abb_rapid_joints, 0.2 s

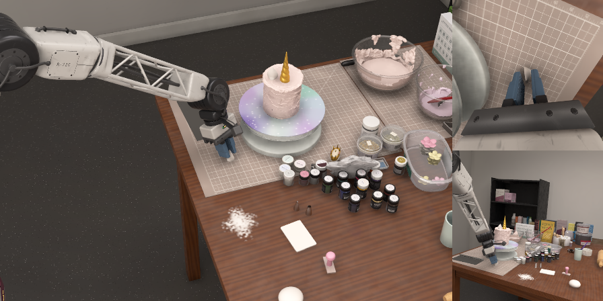R joints -18 16 25 88 -29 49 97, 878 213 31, 19 -32 -93, -86 -51 0, 16. Camera 478 -1141 1405, 20 69 -70, 96 -29 -1
MoveAbsJ [-18.4,16.2,25.5,88.1,-28.8,49.1,96.8], vmax, fine, tool0;
g_MoveTo 16.3;

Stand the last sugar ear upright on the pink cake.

MoveAbsJ [-18.2,16.4,25.6,88.0,-29.0,48.8,96.8], vmax, fine, tool0;
